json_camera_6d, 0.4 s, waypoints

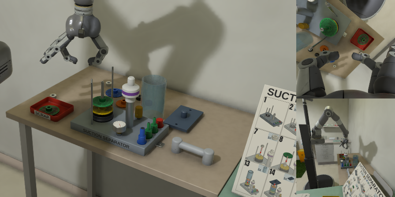R -223 -121 1430, -9 88 47, -100 -8 -6, 34, tips 0 -30 158, 30 125 157, 0 27 160, -30 124 157. Base. Camera 782, 6 -88 -47
{"arm": {"position": [-0.223, -0.121, 1.430], "rotation": [0.014, 0.469, -0.883, -0.996, -0.076, -0.056], "gripper": 0.034, "thumb": [0.000, -0.030, 0.158], "index": [0.030, 0.125, 0.157], "middle": [0.000, 0.027, 0.160], "ring": [-0.030, 0.124, 0.157]}, "base": [0.000, 0.000, 0.000]}

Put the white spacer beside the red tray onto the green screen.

{"arm": {"position": [-0.322, -0.091, 1.535], "rotation": [0.016, 0.471, -0.882, -0.995, -0.076, -0.059], "gripper": 0.034, "thumb": [0.000, -0.030, 0.158], "index": [0.030, 0.125, 0.157], "middle": [0.000, 0.027, 0.160], "ring": [-0.030, 0.124, 0.157]}, "base": [0.000, 0.000, 0.000]}
